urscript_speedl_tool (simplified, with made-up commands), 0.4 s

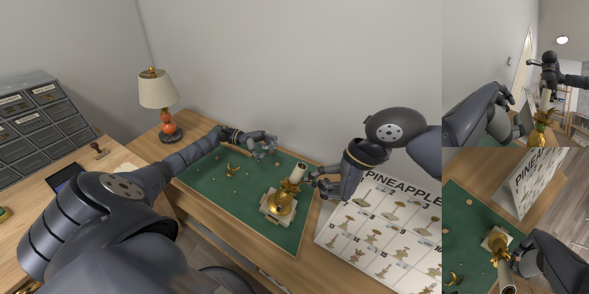R 252 386 242, -61 72 32, 54 68 -49, 0, tips 15 37 124, 16 53 126, 6 44 71, -10 40 64, -22 39 58. L 177 415 376, 48 25 -84, -75 60 -26, 12, tips 18 -28 106, 17 -66 108, 7 -43 74, -10 -40 66, -21 -39 59. Base. Camera 612, 0 71 70, 100 0 0

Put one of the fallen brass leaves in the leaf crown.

right: speedl(in_tool([0.002, 0.005, 0.005, 0.00, 0.00, 0.00]), a=5)
right: rq_move(255)
right: set_thumb([0.000, 0.000, 0.000])
right: set_index([0.000, 0.000, 0.000])
right: set_middle([0.000, 0.000, 0.000])
right: set_ring([0.000, 0.000, 0.000])
right: set_little([0.000, 0.000, 0.000])
left: speedl(in_tool([0.000, 0.000, 0.000, 0.00, 0.00, 0.00]), a=5)
left: rq_move(222)
left: set_thumb([0.000, 0.000, 0.000])
left: set_index([0.000, 0.000, 0.000])
left: set_middle([0.000, 0.000, 0.000])
left: set_ring([0.000, 0.000, 0.000])
left: set_little([0.000, 0.000, 0.000])
set_base([0.000, 0.000, 0.000])
